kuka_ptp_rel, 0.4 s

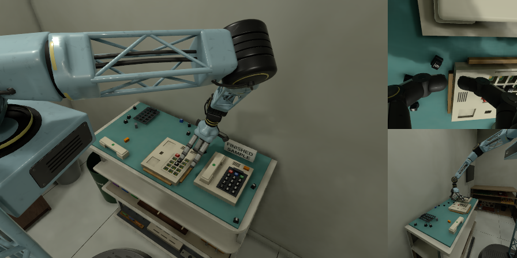R joints 54 88 39 87 117 -39 24, 642 -221 57, -7 21 -97, -98 18 11, 15, tips 0 -20 158, 30 124 157, 0 18 160, -30 125 157. Torso joints 906. Base. Camera -98 -452 896, 69 25 -68, 37 -93 3

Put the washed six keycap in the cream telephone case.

PTP_REL {A1 1.79, A2 3.39, A3 3.56, A4 -5.79, A5 3.79, A6 -4.42, A7 -7.27}
GRIP(15.4)
